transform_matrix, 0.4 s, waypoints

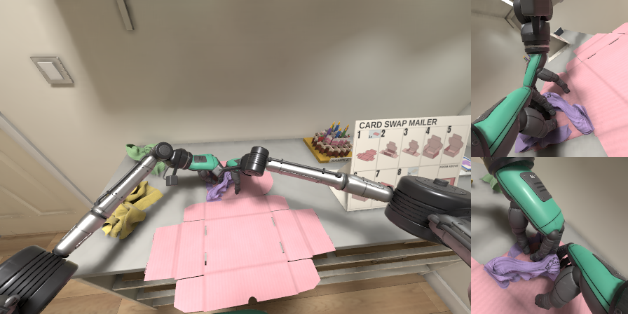R 541 -43 17, 0 8 -100, 96 26 2, 72, tips 14 1 124, 21 87 125, 4 90 124, -13 83 122, -27 85 109. L 540 18 32, 6 -25 -97, -18 95 -26, 5, tips 15 -37 125, 21 -56 125, 4 -57 125, -13 -57 122, -27 -60 109. Base. Head -6 33. Camera 146 -8 490, 75 -9 -66, -10 -99 1
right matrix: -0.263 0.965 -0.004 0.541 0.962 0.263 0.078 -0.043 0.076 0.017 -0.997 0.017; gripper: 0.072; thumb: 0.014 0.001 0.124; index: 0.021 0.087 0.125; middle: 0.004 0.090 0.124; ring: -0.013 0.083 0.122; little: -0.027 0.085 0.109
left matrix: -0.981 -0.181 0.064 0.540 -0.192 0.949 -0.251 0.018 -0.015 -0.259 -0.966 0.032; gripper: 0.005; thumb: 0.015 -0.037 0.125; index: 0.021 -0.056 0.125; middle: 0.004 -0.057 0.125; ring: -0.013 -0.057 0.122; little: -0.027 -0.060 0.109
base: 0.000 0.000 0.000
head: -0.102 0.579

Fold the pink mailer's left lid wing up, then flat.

right matrix: -0.266 0.964 -0.005 0.538 0.961 0.266 0.079 -0.045 0.078 0.016 -0.997 -0.002; gripper: 0.058; thumb: 0.015 0.005 0.125; middle: 0.004 0.090 0.125
left matrix: -0.983 -0.170 0.076 0.541 -0.186 0.910 -0.370 0.032 -0.006 -0.377 -0.926 0.047; gripper: 0.007; index: 0.021 -0.060 0.127; middle: 0.004 -0.058 0.126; ring: -0.013 -0.058 0.122
head: -0.099 0.579
